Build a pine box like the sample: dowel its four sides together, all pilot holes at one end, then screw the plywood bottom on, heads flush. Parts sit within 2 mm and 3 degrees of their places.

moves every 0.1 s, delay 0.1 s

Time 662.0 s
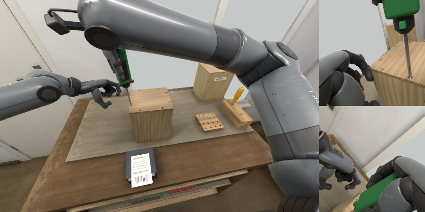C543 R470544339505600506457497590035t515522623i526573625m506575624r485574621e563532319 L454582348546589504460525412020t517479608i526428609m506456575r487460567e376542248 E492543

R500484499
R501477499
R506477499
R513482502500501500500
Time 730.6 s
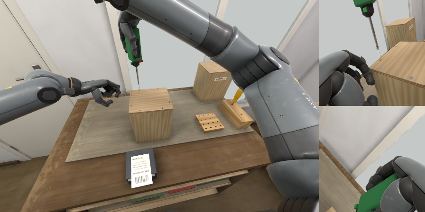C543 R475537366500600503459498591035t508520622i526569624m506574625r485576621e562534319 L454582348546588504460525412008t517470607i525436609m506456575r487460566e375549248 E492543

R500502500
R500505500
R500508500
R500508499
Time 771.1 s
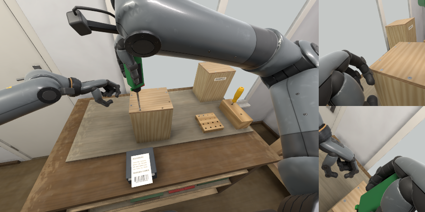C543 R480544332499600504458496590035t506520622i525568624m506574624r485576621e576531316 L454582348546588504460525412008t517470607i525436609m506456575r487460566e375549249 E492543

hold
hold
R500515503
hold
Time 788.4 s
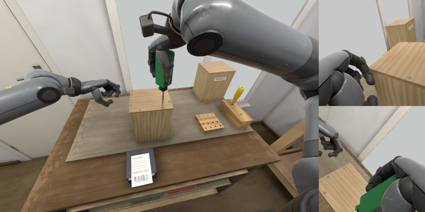C543 R502546336499600504457496590034t504519622i525567624m506574624r485576621e597536306 L454582348546588504460526412008t517470607i525436609m506456575r487460566e375549249 E492543

hold
R501515502
hold
R500515503
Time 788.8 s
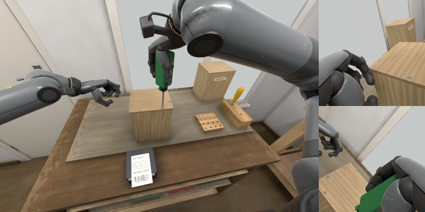C543 R502546336499600504457496590034t504519622i525567624m506574624r485576621e597536306 L454582348546588504460526412008t517470607i525436609m506456575r487460566e375549249 E492543

R500515503
hold
R500516502
hold
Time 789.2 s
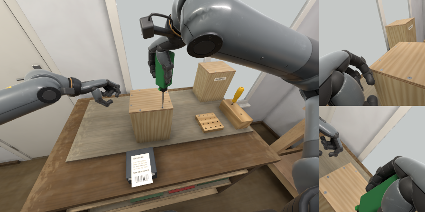C543 R502546336499600504457496590034t504519622i525566623m506574624r485576621e597536306 L454582348546588504460526412008t517470607i525436609m506456575r487460566e375549249 E492543

hold
R501516503
hold
hold
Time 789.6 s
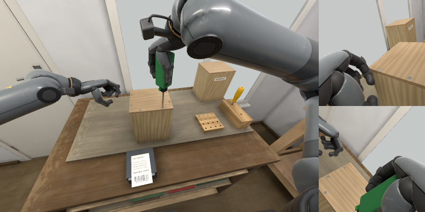C543 R502547336499600504457496590034t504519622i525566623m506573624r485576621e597536306 L454582348546588504460526412008t517470607i525436609m506456575r487460566e375549249 E492543

hold
hold
hold
hold
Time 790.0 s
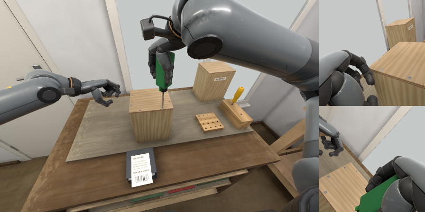C543 R502547336499600504457496590034t502519621i525565623m506573623r485576621e598537306 L454582348546588504460526412008t517470607i525436609m506456575r487460566e375549249 E492543

hold
hold
hold
hold
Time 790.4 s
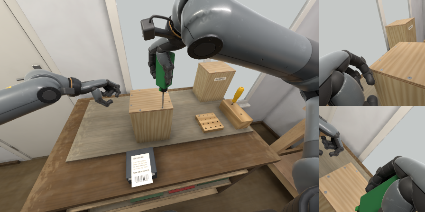C543 R502547336499600504457496590034t502519621i525565623m506573623r485576621e598537306 L454582348546588504460526412008t517470607i525436609m506456575r487460566e375549249 E492543

R500507502
R500499501
R500490500e497492500
R501481499e497488499
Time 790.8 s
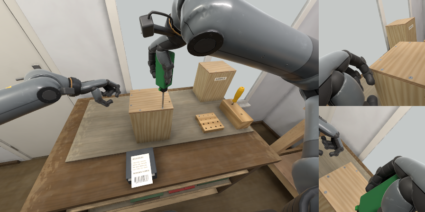C543 R502546335499600502458498591035t505519622i525567624m506574624r485576621e597536305 L454582348546588504460525412008t517470607i525436609m506456575r487460566e375549247 E492543

R504478500
R509481504t513548480i498476491
R521490513
R533496521
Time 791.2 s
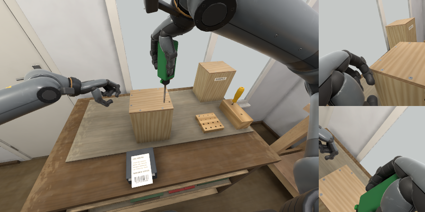C543 R505538337498600502458498591035t506519622i525567624m506574624r485576621e597533305 L454582348547588504460525412008t517470607i525436609m506456575r487460566e375549248 E492543

R541499525
R544498526
R544499526t512548481
R543499526
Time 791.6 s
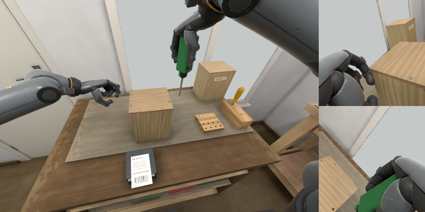C543 R522538348498600501459498591035t506519622i525567624m506574624r485576621e606535297 L454582348546588504460525412008t517470607i525436609m506456575r487460566e375549248 E492543

R542499526
R543499527
R541502525t511548481e511498483
R538507522e509499485
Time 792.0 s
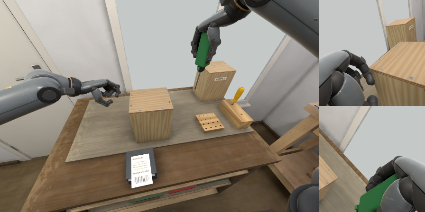C543 R541538359498600501459498591035t505519622i525567624m506574624r485576621e613537289 L454582348547588504460525412008t517470607i525436609m506456575r487460566e375549248 E492543

R531514518
R523523514
R515534510
R511543506
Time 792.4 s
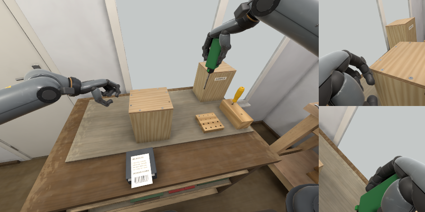C543 R553546367498600501459498591034t504519622i525567624m506574624r485576621e617538283 L454582348546588504460525412008t517470607i525436609m506456575r487460566e375549248 E492543

R509547504
R507548503
R506549504
R507549504t511547481i498477491
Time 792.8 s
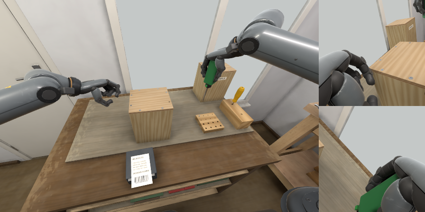C543 R557567369499600501459498591034t504519622i525567624m506574624r485576621e621540276 L454582348546588504460525412008t517470607i525436609m506456575r487460566e375549248 E492543

R506547503
R505542503
R503534501
R501524500
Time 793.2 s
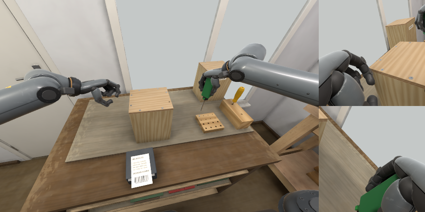C543 R560587371499600501458498591034t503520622i525567624m506574624r485576621e622543274 L454582348546588504460525412008t517470607i525436609m506456575r487460566e375549248 E492543

R500512500e500500500
R500503500
hold
hold
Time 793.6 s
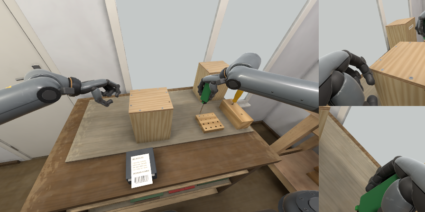C543 R560592371499600502458498591034t503520622i525567624m506574624r485576621e622544274 L454582348546588504460525412008t517470607i525436609m506456575r487460566e375549248 E492543

hold
R501503499t510547481
R501507498
R501508498
R500506499
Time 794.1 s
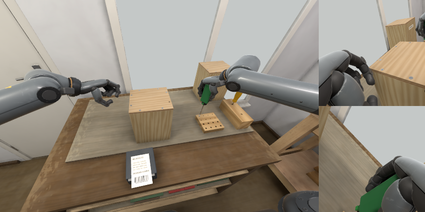C543 R560594371499600501459498591034t502520621i525566624m506574624r485577621e623544273 L454582348546588504460525412008t517470607i525436609m506456575r487460566e375549248 E492543

R500506500
R500506500
R500507499
R501508500
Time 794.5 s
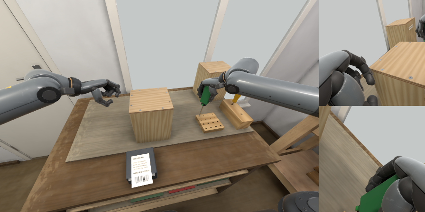C543 R560596371499600502458497591034t502520621i525566624m506574624r485577621e623545274 L454582348547588504460525412008t517470607i525436609m506456575r487460566e375549248 E492543

R501508500
R501505500
R501498499
R501489499
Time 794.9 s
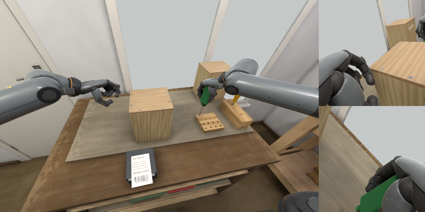C543 R560596371499600502458497591034t501520621i525566624m506574624r485577621e623545274 L454582348546588504460525412008t517470607i525436609m506456575r487460566e375549248 E492543

R500478500
R500468500
R499458499
R498451499
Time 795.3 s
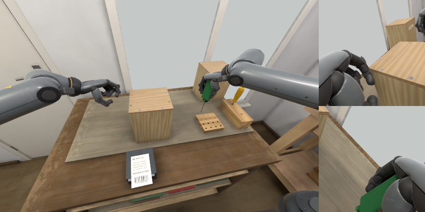C543 R560586371499600502459498591034t501520621i525566624m506573624r485577621e622543273 L454582348546588504460525412008t517470607i525436609m506456575r487460566e375549248 E492543

R496448498
R495447497
R494446496
R493447496
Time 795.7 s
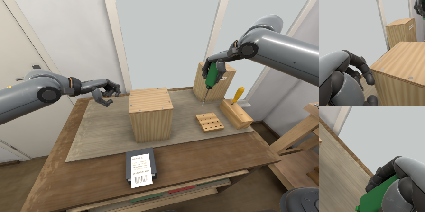C543 R559564370499600502459498591034t501520621i525566624m506573624r485577621e621540275 L454582348546588504460525412008t517470607i525436609m506456575r487460566e375549248 E492543

R492448496e492495516
R491449496
R488454494
R483461491
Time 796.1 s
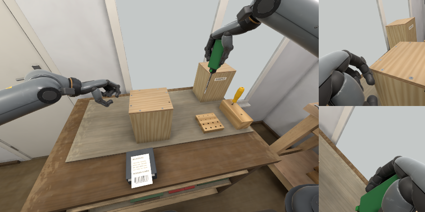C543 R555543368498600501459498591034t501520621i525566624m506573624r485577621e617538282 L454582348546588504460525412008t517470607i525436609m506456575r487460566e375549248 E492543

R477473488
R471483485
R463492481
R456497478
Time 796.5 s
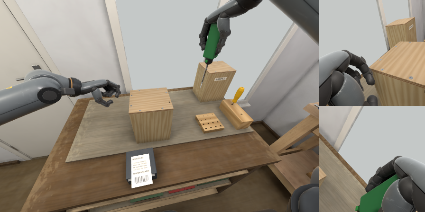C543 R544533362498600501459498591034t501520621i525566624m506573624r485577621e613536289 L454582348546588504460525412008t517470607i525436609m506456575r487460566e375549248 E492543

R453499477t513547482
R453499477e484495517
R454499476e482493517
R457499477
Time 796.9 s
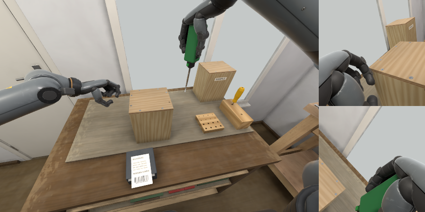C543 R524533353499600501459498591034t502520621i525566624m506573624r485577621e606535297 L454582348546588504460525412008t517470607i525436609m506456575r487460566e375549248 E492543

R464501481
R474503487
R486507493
R496510497
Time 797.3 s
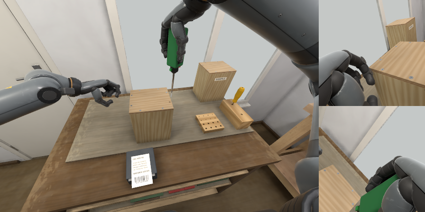C543 R510534346499600502459498591034t502519621i525566624m506573624r485577621e599533303 L454582348546588504460525412008t517470607i525436609m506456575r487460566e375549248 E492543

R500508499
R501502499500500501500
hold
hold
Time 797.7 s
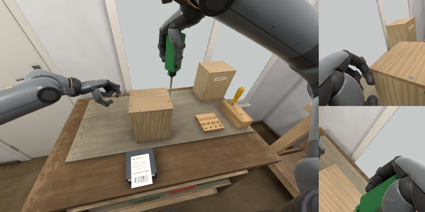C543 R510537345498600501459498591034t502519621i525566624m506573624r485577621e599534304 L454582348546588504460525412008t517470607i525436609m506456575r487460566e375549248 E492543

R500502500
R501505501
R501506501
R501505500
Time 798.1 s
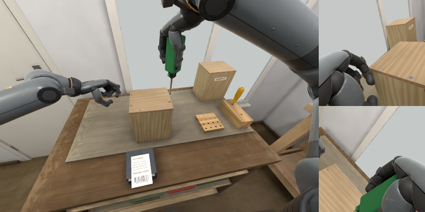C543 R510538345498600501459498591034t502519621i525566624m506573624r485577621e599535303 L454582348546588504460525412008t517470607i525436609m506456575r487460566e375549248 E492543

R500505499
R500505499
R500507499
R500509500
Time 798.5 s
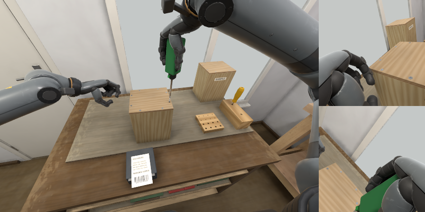C543 R510540346498600502459497591034t502519621i525566624m506573624r485577621e600536303 L454582348546588504460525412008t517470607i525436609m506456575r487460566e375549248 E492543

hold
R500509502498500500500
hold
hold
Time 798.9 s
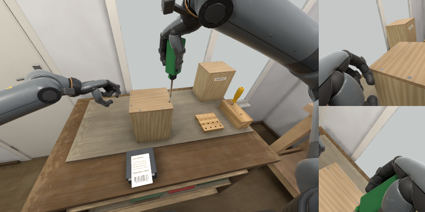C543 R510540346498600502459497591034t501519621i525565623m506573624r485576621e600536304 L454582348546588504460525412008t517470607i525436609m506456575r487460566e375549248 E492543

hold
hold
hold
hold
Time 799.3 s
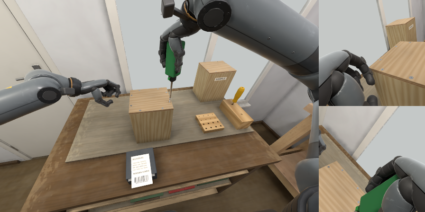C543 R510542345498600501459498591034t501519621i525565623m506573624r485577621e600536303 L454582348546588504460525412008t517470607i525436609m506456575r487460566e375549247 E492543

hold
Rt515548482
hold
hold
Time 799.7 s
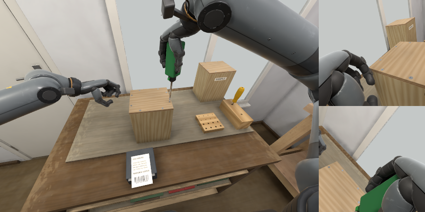C543 R510542345497600501459498591034t501519621i525565623m506573624r485577621e601537303 L454582348546588504460525412008t517470607i525436609m506456575r487460566e375549248 E492543

hold
R499501500
R500503500
R500506500
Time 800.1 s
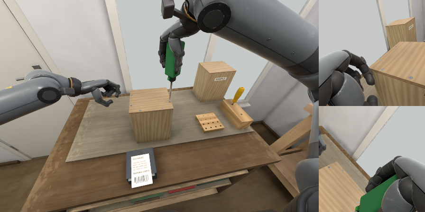C543 R510542346497600501459498591034t502519621i525565623m506573624r485577621e601537303 L454582348546588504460525412008t517470607i525436609m506456575r487460566e375549248 E492543

R500508500
R500509501
R500511502
R500512502
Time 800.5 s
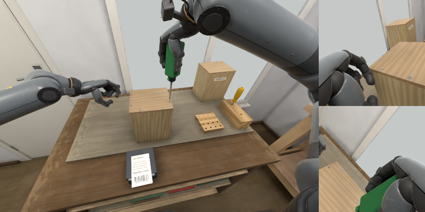C543 R510542346497600502459497591034t501519621i525565623m506573624r485577621e601537303 L454582348546588504460525412008t517470607i525436609m506456575r487460566e375549248 E492543

R501513502t519549480i498480492
R501514502
R500515502
hold
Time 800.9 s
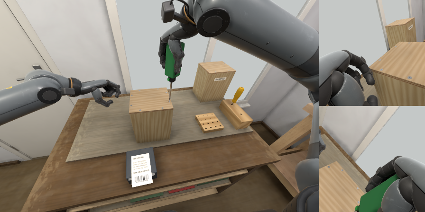C543 R510543346498600503458496591034t503519622i525566624m506573624r485576621e601537304 L454582348546588504460526412008t517470607i525436609m506456575r487460566e375549249 E492543

R500515503
hold
hold
hold
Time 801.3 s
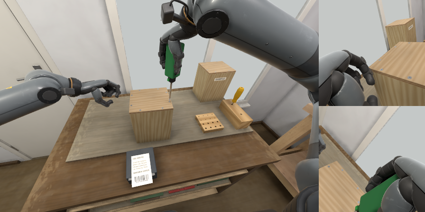C543 R510543346498600503458496591034t503519622i525566624m506573624r485576621e601537304 L454582348546588504460526412008t517470607i525436609m506456575r487460566e375549249 E492543

hold
R500513502
hold
hold
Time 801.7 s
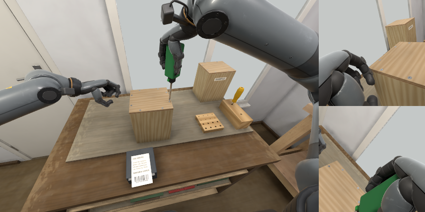C543 R510543346498600503458497591034t503519622i525566624m506573624r485576621e601537303 L454582348546588504460525412008t517470607i525436609m506456575r487460566e375549249 E492543

hold
hold
hold
hold
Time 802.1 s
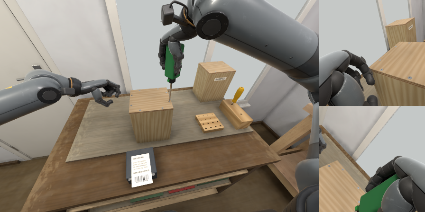C543 R510544346498600503458497591034t503519622i525566624m506573624r485576621e601538303 L454582348546588504460525412008t517470607i525436609m506456575r487460566e375549248 E492543

hold
R500513502
R500515502
hold
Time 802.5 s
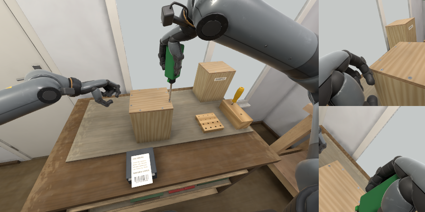C543 R510544346498600503458497591034t503519622i525566624m506573624r485576621e601538303 L454582348546588504460525412008t517470607i525436609m506456575r487460566e375549249 E492543

R500515502
hold
hold
R500515503
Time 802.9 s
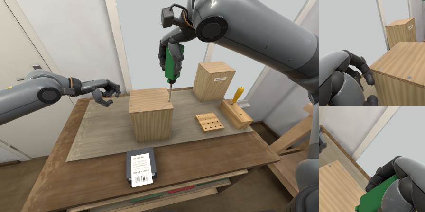C543 R510544346498600503458496591034t503519622i525566623m506573624r485576621e601538303 L454582348546588504460525412008t517470607i525436609m506456575r487460566e375549249 E492543

hold
hold
hold
R500515502
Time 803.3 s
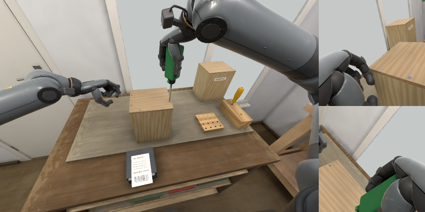C543 R510545346498600503458497591034t503519622i525566623m506573624r485576621e601538303 L454582348546588504460526412008t517470607i525436609m506456575r487460566e375549249 E492543

hold
hold
R501515503
hold
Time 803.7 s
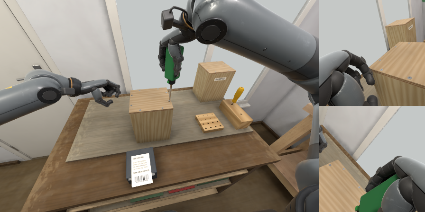C543 R510545346498600503458496591034t503519622i525566623m506573624r485576621e602538303 L454582348546588504460526412008t517470607i525436609m506456575r487460566e375549249 E492543

hold
hold
R500515503
hold
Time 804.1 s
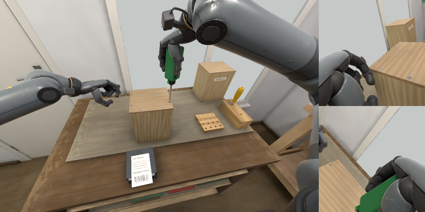C543 R510545346498600503458496591034t503519622i525566623m506573624r485576621e602538303 L454582348546588504460525412008t517470607i525436609m506456575r487460566e375549249 E492543

hold
hold
R500515503
hold
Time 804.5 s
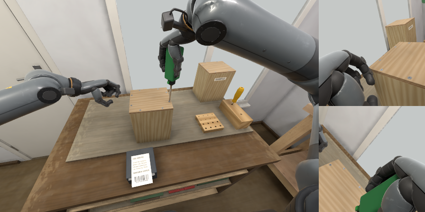C543 R510546346498600503458496590034t503519622i525566623m506573624r485576621e602538303 L454582348546588504460526412008t517470607i525436609m506456575r487460566e375549249 E492543

hold
R501515503
hold
hold
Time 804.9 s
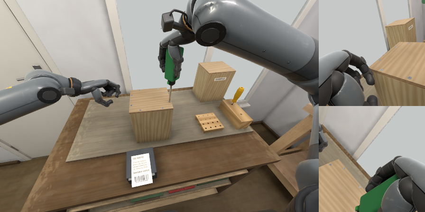C543 R510546346498600503457496590034t503519622i525566623m506573624r485576621e602539303 L454582348546588504460526412008t517470607i525436609m506456575r487460566e375549249 E492543

R500515503
hold
hold
R501515503
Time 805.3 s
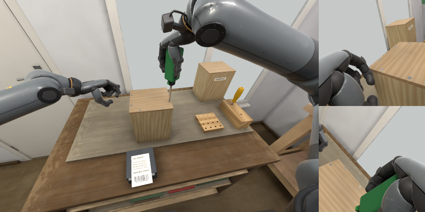C543 R510546346498600503457496590034t503519622i525566623m506573624r485576621e602539303 L454582348546588504460526412008t517470607i525436609m506456575r487460566e375549249 E492543

hold
R501515503
R500515503
R500515503
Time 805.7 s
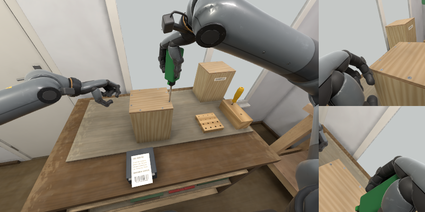C543 R510546346498600503457496590034t503519622i525566623m506573624r485576621e602539303 L454582348546588504460526412008t517470607i525436609m506456575r487460566e375549249 E492543

R500516503
hold
hold
hold
